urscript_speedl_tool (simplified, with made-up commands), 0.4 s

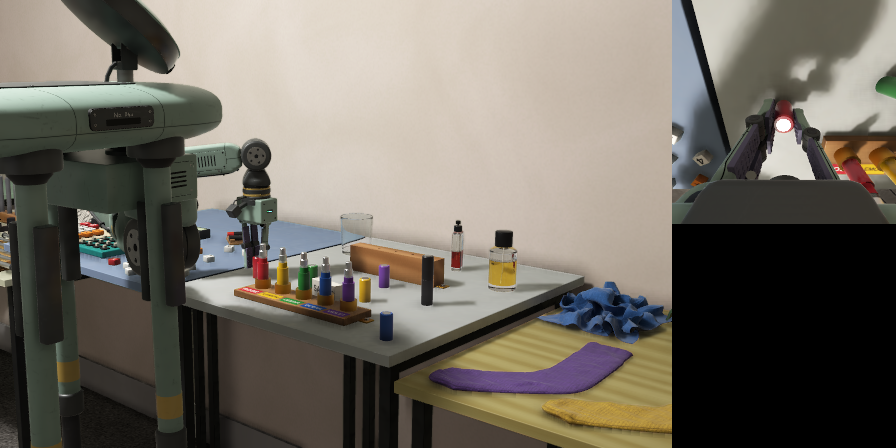R -179 468 1940, 0 100 0, 75 0 -67, 22. Base. Camera 512, 0 19 98, 100 0 0

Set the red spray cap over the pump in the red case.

speedl(in_tool([-0.037, 0.049, -0.136, 0.00, 0.00, 0.00]), a=5)
rq_move(253)
set_base([0.000, 0.000, 0.000])
